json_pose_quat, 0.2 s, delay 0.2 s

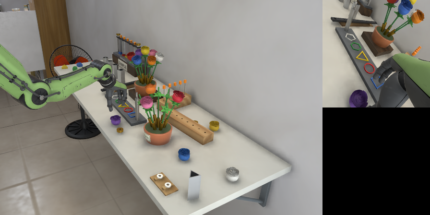R 644 -88 939, 0 0 -100, 99 17 0, 60, tips 15 10 125, 24 85 125, 6 84 126, -10 40 66. Base. Camera -120 -930 1492, 71 55 -45, 62 -79 2
{"arm": {"position": [0.644, -0.088, 0.939], "rotation": [0.001, -0.646, -0.764, 0.001], "gripper": 0.060, "thumb": [0.015, 0.010, 0.125], "index": [0.024, 0.085, 0.125], "middle": [0.006, 0.084, 0.126], "ring": [-0.010, 0.040, 0.066]}, "base": [0.000, 0.000, 0.000]}

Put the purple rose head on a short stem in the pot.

{"arm": {"position": [0.643, -0.080, 0.888], "rotation": [-0.001, -0.642, -0.767, -0.001], "thumb": [0.015, 0.009, 0.125], "index": [0.024, 0.084, 0.126], "middle": [0.006, 0.085, 0.126], "ring": [-0.010, 0.040, 0.065]}}
